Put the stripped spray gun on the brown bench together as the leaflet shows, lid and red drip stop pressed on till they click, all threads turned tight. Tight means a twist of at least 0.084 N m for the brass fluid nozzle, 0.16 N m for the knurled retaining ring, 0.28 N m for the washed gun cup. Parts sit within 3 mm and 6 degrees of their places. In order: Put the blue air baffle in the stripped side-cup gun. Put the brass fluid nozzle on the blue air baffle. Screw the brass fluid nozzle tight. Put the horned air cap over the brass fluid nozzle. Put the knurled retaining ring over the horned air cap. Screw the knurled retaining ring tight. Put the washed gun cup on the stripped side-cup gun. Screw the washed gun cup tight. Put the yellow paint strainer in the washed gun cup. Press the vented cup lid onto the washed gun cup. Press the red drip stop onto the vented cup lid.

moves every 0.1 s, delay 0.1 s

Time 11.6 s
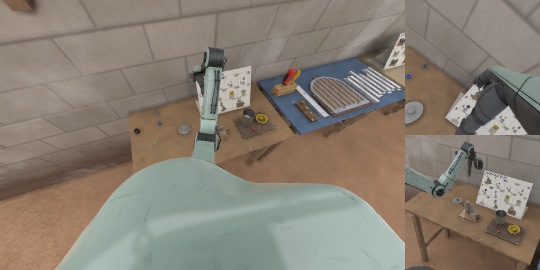C560 R492636403500600500466500594115t519487648i527625649m505626650r484626645e499637314

hold
Rm500498500
Ri497500500m500477498r500488501
Ri495500500m501448482r500451492
Ri493500499m502436455r502430465
Rm502454450r503440438
Rm502480464r504472445
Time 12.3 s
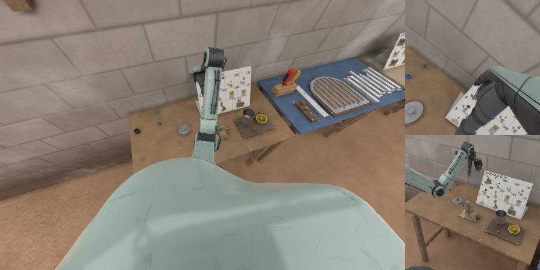C560 R492636403500600500466500594083t519487647i520622650m507558609r486554610e499637314

Rm501495486
Rm500498492r500500491
Ri500501500m500500494
R495505500t500503501i500497500m500500496
R486513499t500507501i500494500
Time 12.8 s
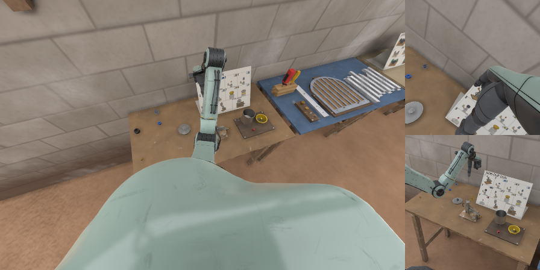C560 R491637403500600500466500594080t520487648i520620650m508553590r487548580e498638314

R477521498t500510501i500491500
R470527498t500511500i500490500
R465532498t500510500i500490500
R463535497t500510500i500489498
R462536497t500510500i500489492
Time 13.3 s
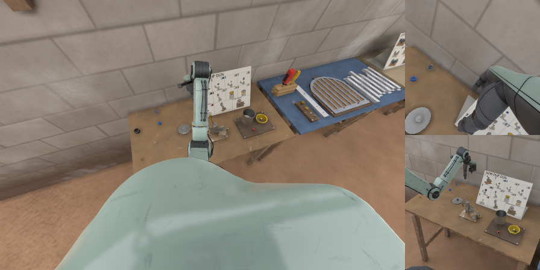C560 R475653402500600499466501594055t520504649i520604650m508553590r487548580e489645306

R462536498t500510495i501490486
R462536498t501511488i502491483
R462536497t501510484i502492488
R462536497t501507487i501496495
R462536497t501506491i500496499
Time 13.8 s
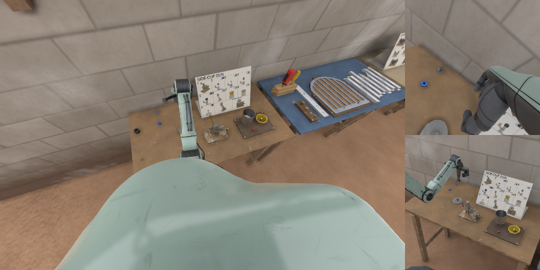C560 R453673401500600499466501594031t521520633i522588630m508553590r487548580e480650298

R462536497t501505495i500496500
R462536498i500497500
R462536498t500502499
R461536497t500502500
R463534498t500501500i500499500
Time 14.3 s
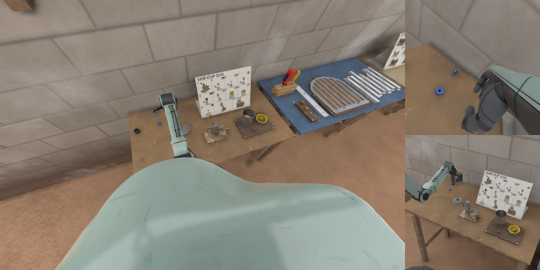C560 R432693400500600499466501594024t522526629i522585630m508553590r487548580e473651294

R466531499t500502500i500497499m500500498r500501498
R472526499i500501500m500500499r500501500
R478520499i500501500m500500501
R486512499m500500501r500500501
hold
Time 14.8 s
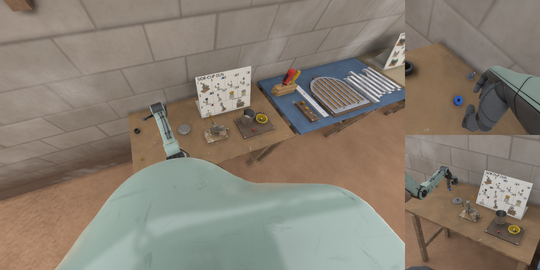C560 R418707400500600499466501594021t522528629i523584630m508552590r487549580e467650294

R500500500
hold
R500500500
R497503499
R492507497
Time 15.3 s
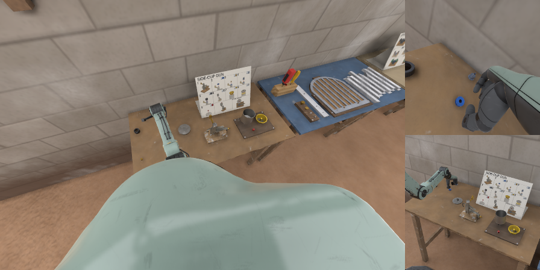C560 R417708399500600500466500594021t522528629i523584630m508553590r487549580e467650294

R491513497
R494519498
R497519499
R499516499
R500513500
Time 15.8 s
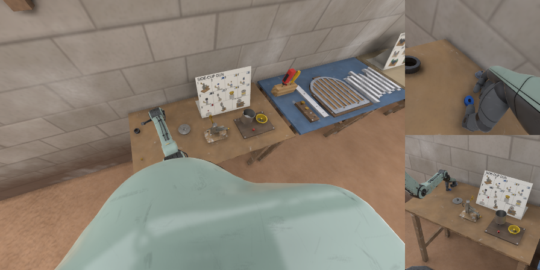C560 R414716399500600500466500594021t522528629i523584630m508553590r487549580e465649295

R500510500
R500505500
hold
hold
Rt500502500i500499501
Rt500505500i500496501
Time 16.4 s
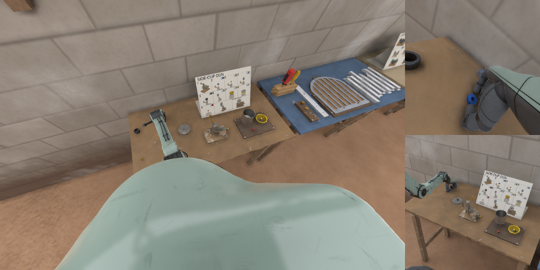C560 R414719399500600500466500594021t522528629i523584630m508553590r487549580e465649295

hold
Ri500496500
Rt500502500i500495500
hold
Rt500502500i500496501
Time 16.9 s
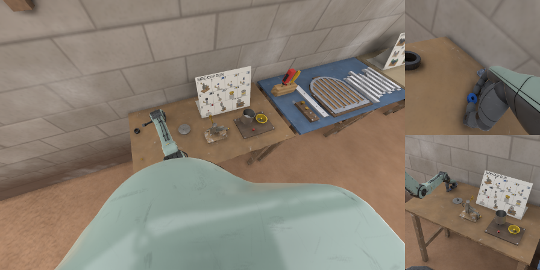C560 R414719399500600500466500594012t522534629i523578630m508552590r487549580e465649295

Rt500503500i500496501
Rt500499500i500500501
Rt500500499i500498499m500500499r500500498
Rt501502498i501497498m500500496r500500496
hold
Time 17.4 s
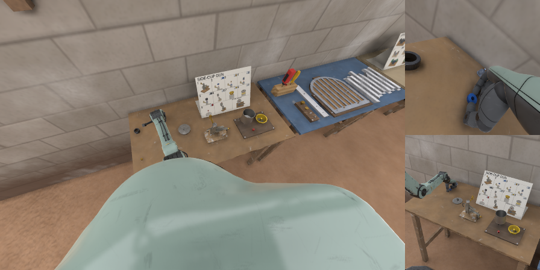C560 R414719399500600500466500594011t522534628i524576630m508553588r487549578e465649295

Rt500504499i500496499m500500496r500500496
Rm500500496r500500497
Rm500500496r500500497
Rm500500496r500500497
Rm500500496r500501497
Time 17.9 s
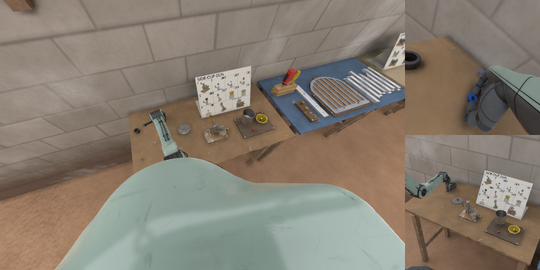C560 R414719399500600500466500594010t522535628i524576630m508553581r487549572e465649295

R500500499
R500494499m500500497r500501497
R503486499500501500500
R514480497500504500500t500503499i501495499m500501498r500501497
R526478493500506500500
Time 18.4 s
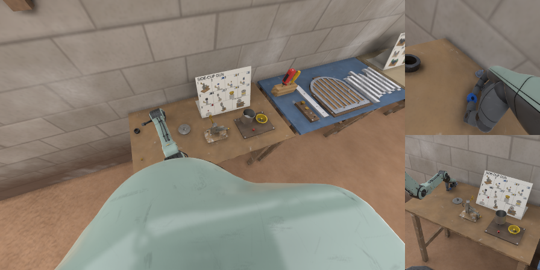C561 R417713398500600500468500595007t522537628i524573629m508553577r487550568e467651292

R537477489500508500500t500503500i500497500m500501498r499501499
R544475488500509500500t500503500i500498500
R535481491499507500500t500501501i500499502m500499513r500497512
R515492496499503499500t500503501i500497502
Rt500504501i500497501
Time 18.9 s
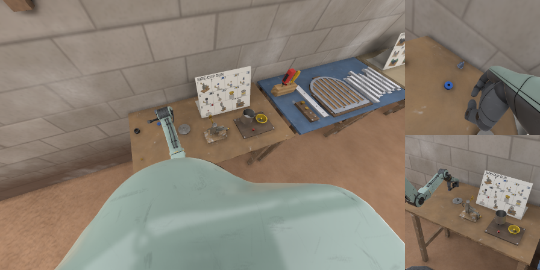C560 R433703393499600501480499598001t522540628i524569631m508552586r486548577e474657284

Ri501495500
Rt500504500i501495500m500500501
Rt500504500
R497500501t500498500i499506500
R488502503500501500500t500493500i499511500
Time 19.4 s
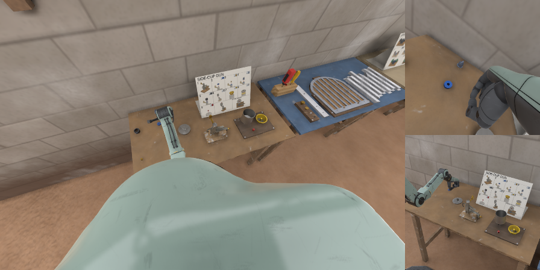C560 R433703393500600500480500598000t522546629i525565631m508552589r487548579e473656285

R479505506500503500500t500489500i498513500
R473506507500503500500t500488500i498512499
R472505507500503500500t500490500i498510500
R476504506t500493500
R483503504500502500500t500496500
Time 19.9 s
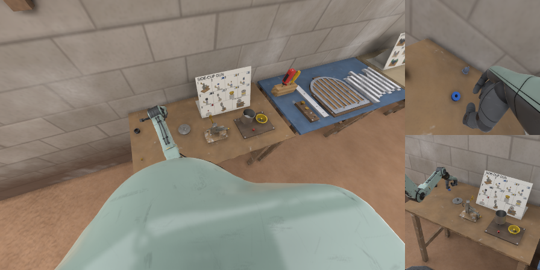C560 R420706397500600500485500599019t522530629i523583631m508552589r487548579e466652290

R491501502i500501500
hold
hold
R496505499
R491511498
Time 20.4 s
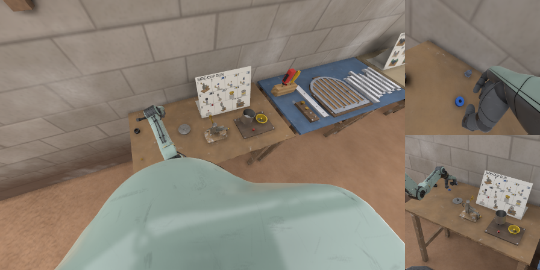C560 R416707397500600500486500599021t522528629i523584631m508552589r487548579e464651292

R491516498
R494520499
R498519500
R500516500
R500511500501500501500
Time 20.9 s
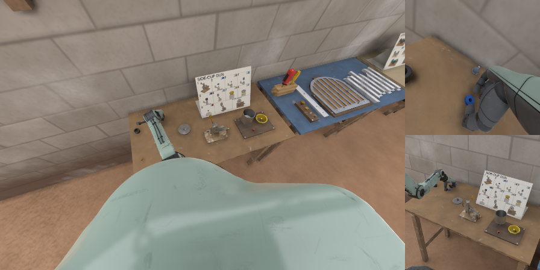C560 R414717397500600499486501599021t522528629i523584631m508552589r487548579e463650292

R500507500
R500504500
Ri500501500
R500502499
hold
Rt500502500i500499501
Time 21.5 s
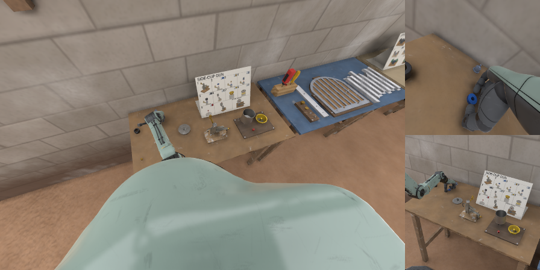C560 R413719397499600501486499599021t522528629i523584630m508552589r487548579e463650292

Rt500505500i500496501
hold
Ri501495500
Rt500502500i501495500
hold
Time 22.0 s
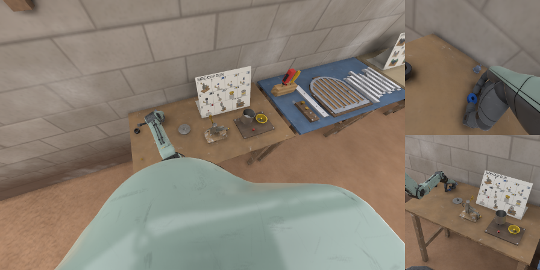C560 R413719397499600501486499599013t522533629i524578630m508552589r487548579e463650292

Rt500502500i500496501
Rt500498500i499500500
Rt500500499i500499499m500500499r500500499
Rt500503498i500497498m500500496r500500496
Rt500503499
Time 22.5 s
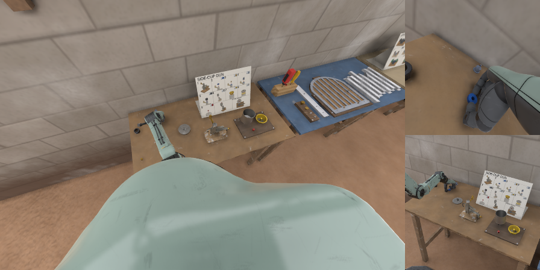C560 R414719397499600500486500599011t522534628i524576629m508552587r487548577e463650292

Rt500503500i500496500m500500496r500500496
Rm500500496r500500497
Rt500503499m500500496r500500497
Rt500504499i500496499m500500496r500501497
R500501500i501495499m500500496r500501497
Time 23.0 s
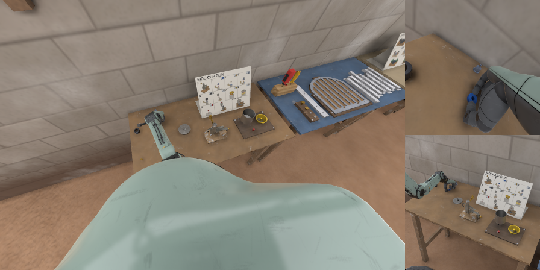C560 R413719397499600500486499599010t522535628i524575630m508553581r487549572e463650292

R500495500
R503488499m500500497r500501497
R513482497500502500500
R526480493500504500500m500501498r500501498
R537478490500506500500
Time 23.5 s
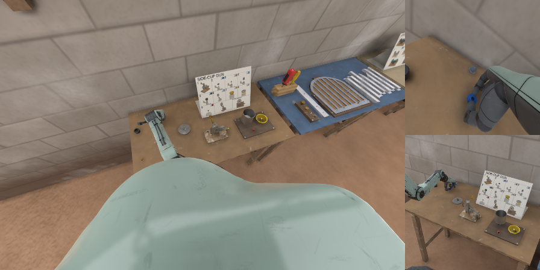C560 R420712395499600501489499599010t522535629i524575631m508553577r486550568e467653288

R544477489499507499500m500501499r500502499
R546476489499507499500
R547476489500507500500
R547477488499507500500
R547477488499507499500
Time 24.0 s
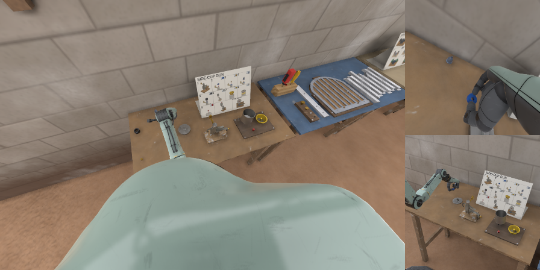C560 R445698388499600501503499600010t522535629i524575631m508554576r486552567e477659278

R547477488499507499500
R547477488499507499500
R547477488499507499500
R547477488499507499500
R547477489500507499500
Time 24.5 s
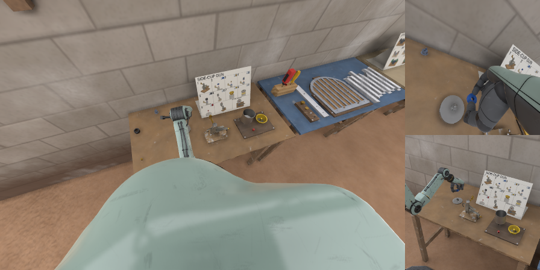C560 R471686381499600501516500599010t522535629i524575631m508554576r486552567e484662272

R548477489499507499500
R548478488499508499500
R548478488499508499500
R548479488499508499500
R548482489500508499500
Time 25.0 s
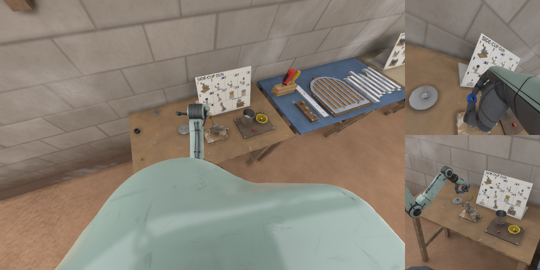C560 R497673373499600500530500595010t522535629i524575631m508554576r486552567e490662271

R547488489500507500500
R544495489499506500500
R536501491499505499500
R526505494500504499500
R513504497
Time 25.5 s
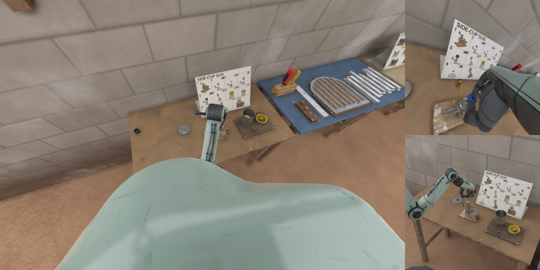C560 R518671368499600501540500592010t522535629i524575631m508554576r486552567e495663269

hold
R500500500
hold
hold
R496503502
R492505503500500501500
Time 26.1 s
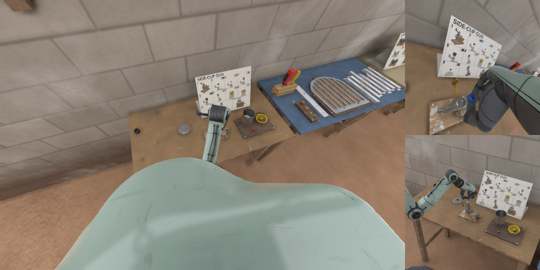C560 R519672368499600501540500591010t522535629i524575631m508554576r486552567e495663268

R493508502500500502500
R496509501501500502500
R499509500501500502500
R500507500501500502500
R500503500501500502500
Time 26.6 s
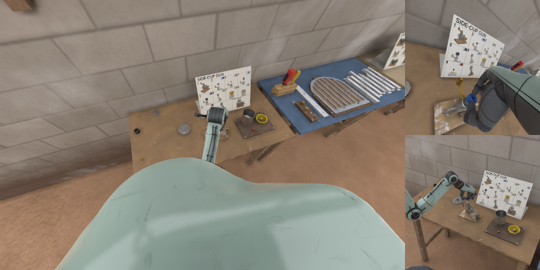C560 R516676369496600501540500592010t522535629i524575631m508554576r486552567e494663266

hold
hold
hold
R500501500
R500503500
R500505500
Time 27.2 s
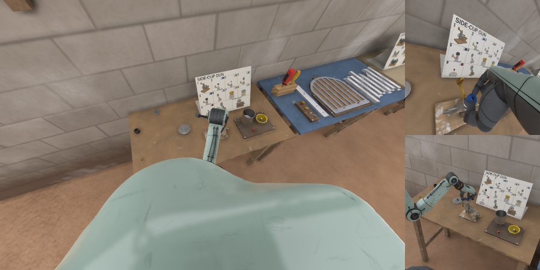C560 R516677369495600502540500592010t522535629i524575631m508554576r486552567e494664266

R500505500
R500505500
R500505500
R500505500
R500505500
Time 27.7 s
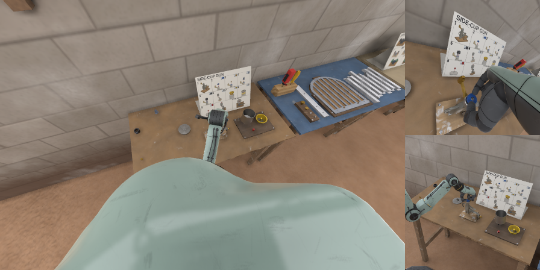C560 R516680369495600502540500592010t522535629i524575631m508554576r486552567e494664264

R500504500
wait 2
Rt500502499i500498499
Rt500500501i500499500
Rt500499500i500501500
hold
Rt500499500i500501500
Rt500498500i500501500
Rt500494502i499505500m500500501r500500501
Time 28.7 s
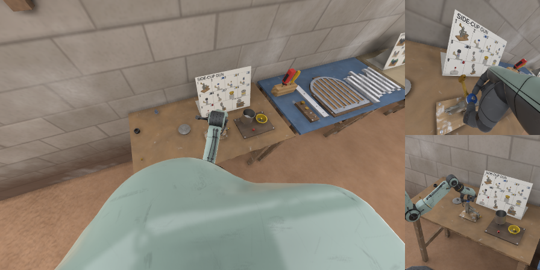C560 R516681369495600502540500592013t522533629i524577631m508554576r486552567e494664264

Rt500494501i499507499m500499506r500498505
Rt500497499i499505499m500500507r500499506
Rt500501498i500501500m500500507r500499506
Rm500500507r500499506
Rt500502500m500499506r500498505
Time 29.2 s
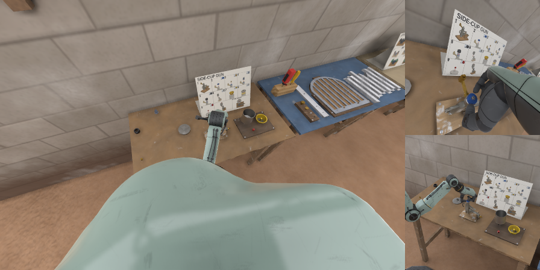C560 R516681369495600502540500591019t522529628i523582630m508553585r487550575e494664264

Rr500498504
Rm500500502
hold
R500493500499500499500i500501500r500500501
R499482500499500497500
R490479498499499496500
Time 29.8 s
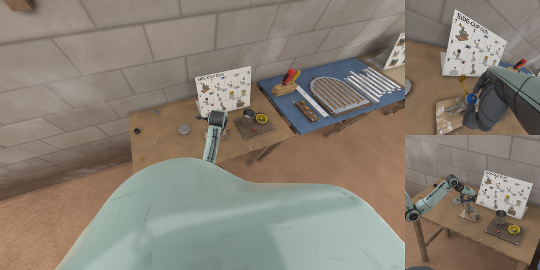C560 R516679369496600501540500591018t522531629i523582631m508553589r487548579e494664266

R473484493499498497500
R460490488499497498500
R453497485499496499500
R450502483499497500500
R450505483499497501500
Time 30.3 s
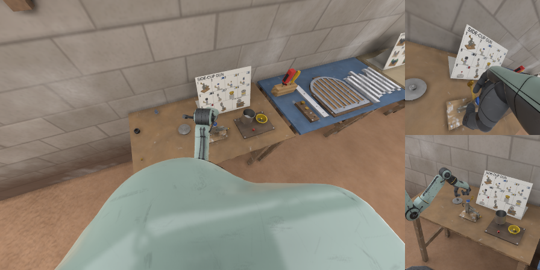C560 R498673363501600500536499593018t522531629i523583631m508553589r487548580e489665262

R451507483500497501500
R452509483500497501500
R452511482499497501500
R452513482499497501500
R453515481500497501500
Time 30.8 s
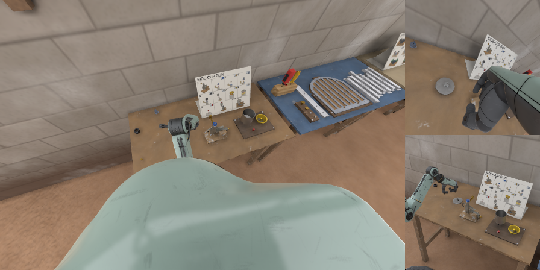C560 R470678354501600500531500595018t522531629i523583631m508553589r487548580e486666253

R454517481
R455518481499498501500
R455519481499497501500
R456521481
R456521481500498501500
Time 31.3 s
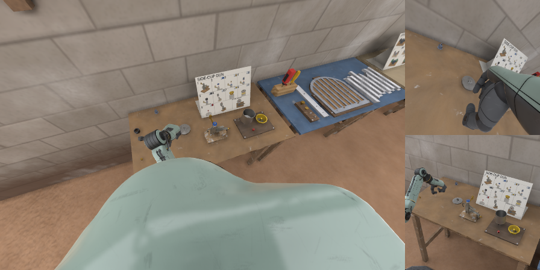C560 R444687344501600500527500596018t522531629i523583631m508553589r487548580e485666249

R456521481500497501500
R456521481
R456520481499498501500
R455519481499498501500
R457518482499498501500
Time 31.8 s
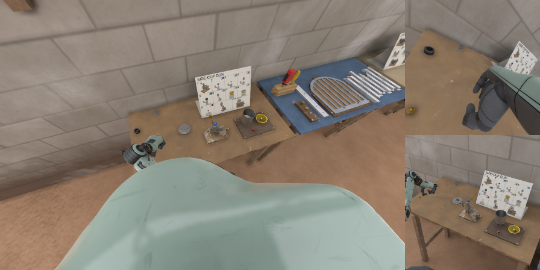C560 R419699333501600500524500597018t522531629i523583631m508553589r487548580e479665251

R459515483500498501500
R465512486500498501500
R472508490
R482505494499499501500
R493502497
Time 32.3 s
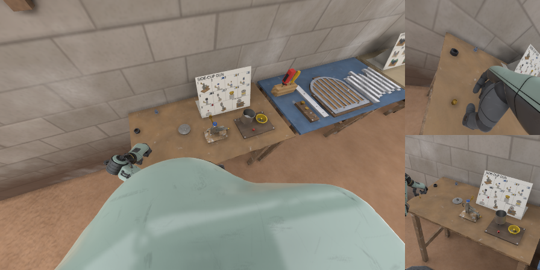C560 R400706326501600501521499598018t522531629i523583631m508553589r487548580e471664253

hold
hold
hold
R495505502t500503500i500496500
R490511503t500502499i500498499
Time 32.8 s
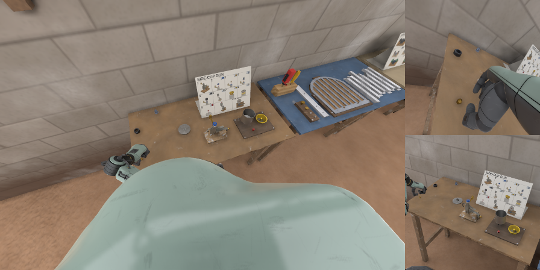C560 R399707326500600500521500598018t522531629i523583631m508553589r487548580e470664254

R491516502t500504499i500497499m500500497r500501497
R495519501t500501500i500498500m500499500r500501500
R498519501t500499500i500499500
R500516500t500501499i500497499m500500498r500500499
R500511500t500501500i500499500m500501501r500499501
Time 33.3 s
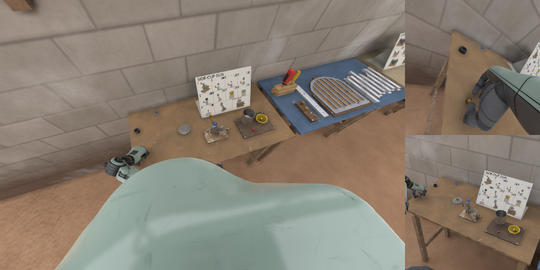C560 R395716327500600500521500598013t522533628i523579630m508552589r487549579e469664255

R500507500t500501500i500499500m500501500r500499500
R500504500t500500501i500501501m500500502r500500501
hold
hold
R500502500
Ri499501501
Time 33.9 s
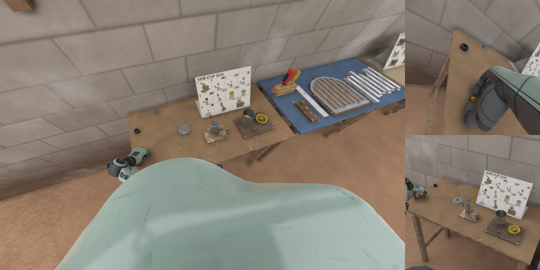C560 R395719327500600500521500598012t522534628i523578630m508552589r487549579e469664255

R500503500
Rt500499500i499502502
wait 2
Rt500503500i500498501
Rt500505500i500496501
hold
Ri500496501
Ri500496501
Rt500501500i500496501
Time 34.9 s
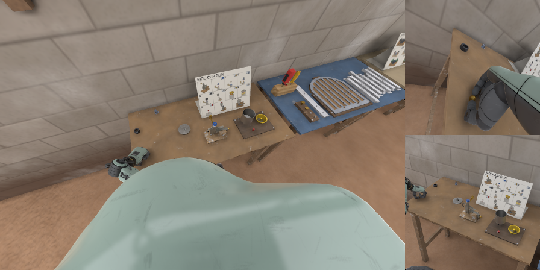C560 R395719327500600500521500598005t522539628i524573630m508552589r487549579e469664254

Rt500502500i500496501
Rt500503500i500501501
Rt500501499i500499499
Rt501504498i501496498m500500497r500500497
Rt501507497i501492497m500500496
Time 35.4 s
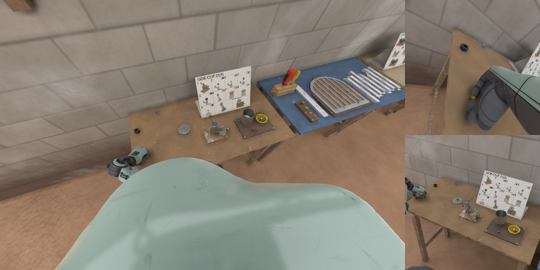C560 R395719327500600500521500598003t522540628i524571629m508552589r487549579e469664255

Rr500500496
Rt501507497i501493498m500500496r500500497
Rm500500496r500500497
Rm500500496r500500497
Rt500508497i501493498m500500496r500501497
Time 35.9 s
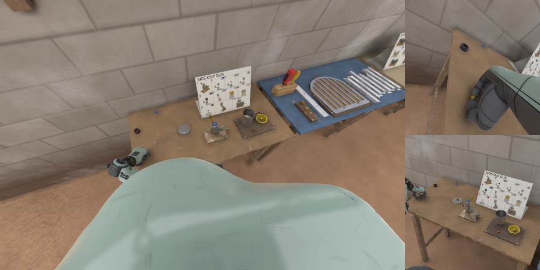C560 R395719327500600500521500598000t523541628i525569629m508552582r487549573e469664254

hold
R501498499m500500496r500501497
R501492499
R506486503500498500500t501506497i501494497m500501497r500501497
R518483507500496500500t501504498i501496498
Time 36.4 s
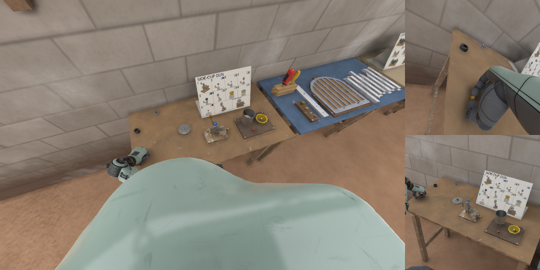C560 R396716327500600500520500598000t522541628i524569630m508553577r487550569e470664254

R531483511500494500500t501503499i501497499m500501499r500501498
R539482515500492500500
R543481517500492500500t501505498i501496498r500501500
R545481518500492500500i501495497
R545481518500491499500t501507497i501494497
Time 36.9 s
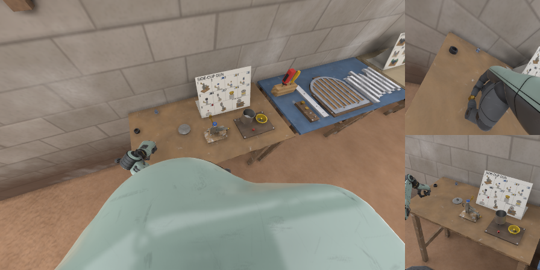C560 R418705335499600500505500600001t522541628i525569630m508554576r486552568e483666248

R545482518500491499500i501493497
R545482518501492500500t501508496
R545482518501492500500
R545482517500491499500t501509496i501492496
R545482517500491499500
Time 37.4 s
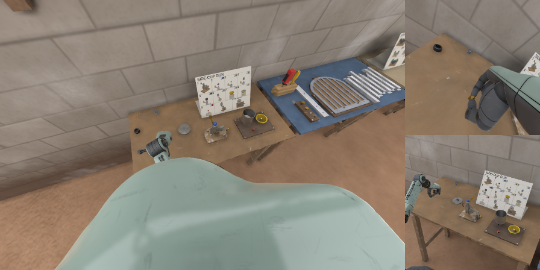C560 R441696344499600500489500599001t523541628i525569630m508554576r486552568e489666243

R545482518501492499500
R545482518501492499500
R545482518500491499500
R545482519500491499500
R545482518500491499500
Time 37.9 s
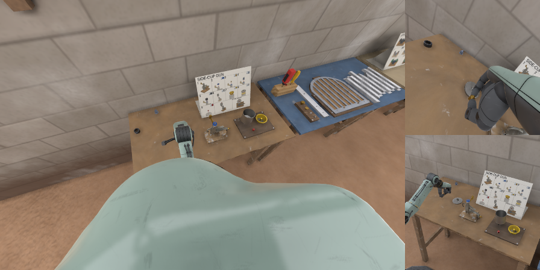C560 R466685353499600500472500596001t523541628i525568630m508554576r486552568e488666250

R545482518500492499500
R545482518500492500500
R545483518499491500500
R546484518499491499500
R546485518500491499500
